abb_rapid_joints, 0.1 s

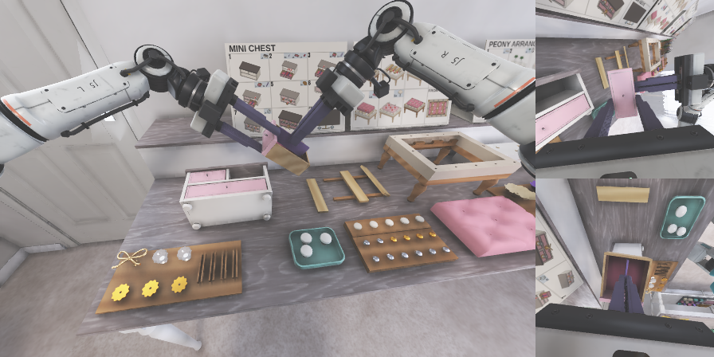R joints 96 30 -74 69 -67 86 -46, 561 -69 257, 1 56 -83, -100 1 -1, 3. L joints 94 35 -82 78 -47 64 37, 542 1 266, 0 -82 -57, 0 -57 82, 49. Torso joints 292. Base. Head 0 42. Camera 154 0 488, 74 0 -67, 0 -100 0
T_ROB_R: MoveAbsJ [96.3,29.6,-74.4,68.6,-66.5,86.1,-46.4], vmax, fine, tool0;
T_ROB_R: g_MoveTo 3.4;
T_ROB_L: MoveAbsJ [94.2,34.6,-82.2,77.7,-46.9,63.5,37.0], vmax, fine, tool0;
T_ROB_L: g_MoveTo 49.3;
Set_torso [292.2];
Set_base [0.0,0.0,0.0];
Set_head [0.1,42.1];

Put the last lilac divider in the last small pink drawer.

T_ROB_R: MoveAbsJ [96.2,29.5,-74.2,68.2,-66.3,86.3,-47.1], vmax, fine, tool0;
T_ROB_R: g_MoveTo 5.4;
T_ROB_L: MoveAbsJ [94.1,34.6,-82.2,77.7,-46.9,63.5,36.9], vmax, fine, tool0;
T_ROB_L: g_MoveTo 39.3;
